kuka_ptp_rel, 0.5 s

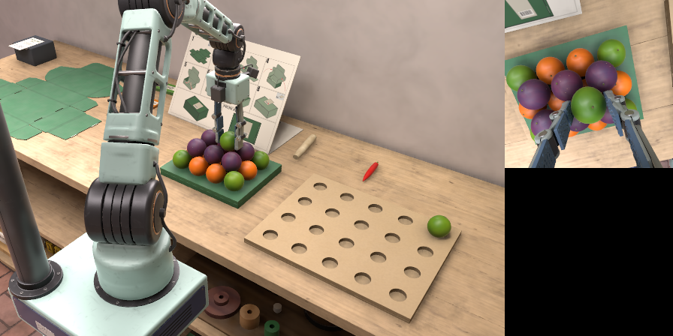R joints -29 38 -15 87 11 57 12, 553 182 127, 0 0 -100, -1 -100 0, 51. Torso joints 354. Base. Camera -401 -537 842, 69 46 -56, 56 -83 0

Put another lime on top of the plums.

PTP_REL {A1 0.09, A2 0.50, A3 0.12, A4 0.11, A5 0.09, A6 -0.50, A7 -0.05}
GRIP(63.2)
